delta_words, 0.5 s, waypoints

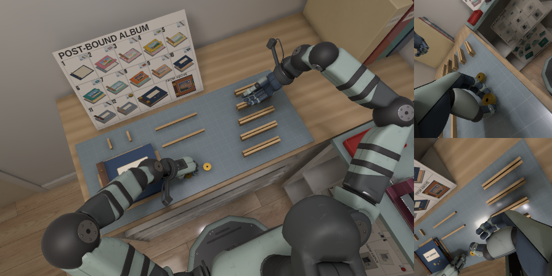R 125 764 441, -87 28 -40, 19 95 26, 17, tips 13 24 104, 17 54 105, 3 54 105, -11 55 102. L -57 916 231, 0 100 -1, -87 -1 -50, 18, tips 13 -24 104, 20 -55 105, 5 -55 105, -8 -34 49. Base. Camera 952, 1 93 37, 100 -1 0

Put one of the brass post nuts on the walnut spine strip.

R right 0t500500500i501501500m500500500r500500500 L left 30 up 49 near 11 ccw 13 close 15t501486496i499507498m500507497r500499498 B500500500
